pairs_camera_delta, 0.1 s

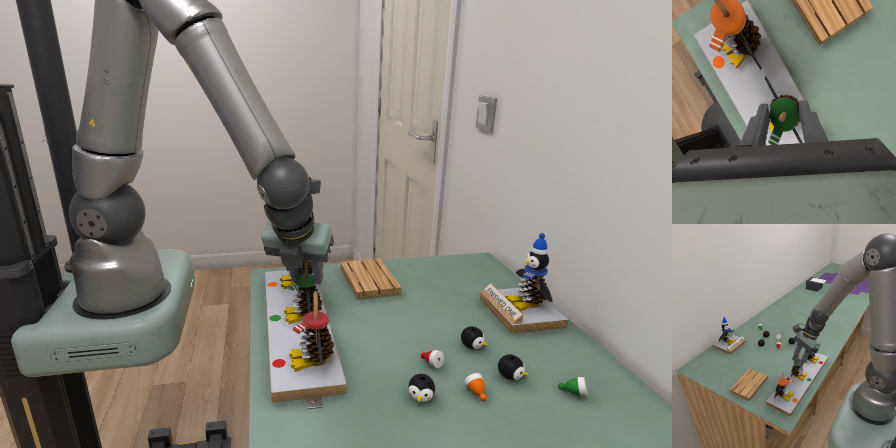R -54 94 828, 11 69 71, 96 10 -25, 36. Base. Camera 485, 0 -94 -35

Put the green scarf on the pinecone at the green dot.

position x=+0 y=+0 z=+0 grip=+22 | base forward=+0 left=+0 turn_left=+0.0
